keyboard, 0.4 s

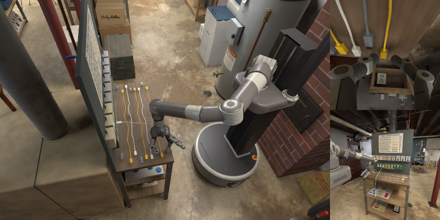R 21 1104 588, 13 85 -51, 96 2 27, 24, tips 0 -25 176, 30 125 157, 0 23 178, -30 125 157. Base. Camera 1919, 3 77 63, 100 -3 0

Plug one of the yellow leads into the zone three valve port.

> f10 x11 thumb 0 5 0 middle 0 -6 0
